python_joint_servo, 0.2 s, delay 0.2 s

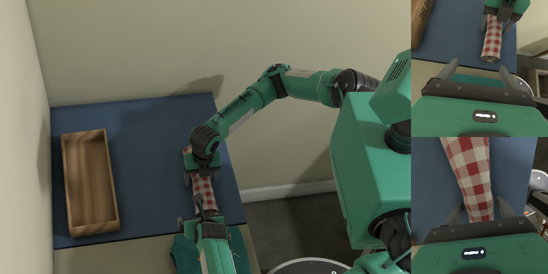R joints 25 49 -45 113 52 -94 -50, 472 -284 30, 0 0 -100, -99 -11 0, 80. L joints 81 24 -112 107 -114 23 10, 494 -88 110, 9 -70 -71, -99 -12 0, 100. Torso joints 708. Base. Camera 612 797 1554, -8 -64 -77, -100 6 6
right.servo_j([0.445, 0.847, -0.784, 1.969, 0.899, -1.641, -0.874])
right.gripper.move(0.080)
left.servo_j([1.415, 0.425, -1.959, 1.863, -1.994, 0.406, 0.174])
left.gripper.move(0.100)
torso.move(0.708)
base.move(0.000, 0.000, 0.000)

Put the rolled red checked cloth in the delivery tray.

right.servo_j([0.444, 0.848, -0.786, 1.971, 0.893, -1.639, -0.872])
right.gripper.move(0.044)
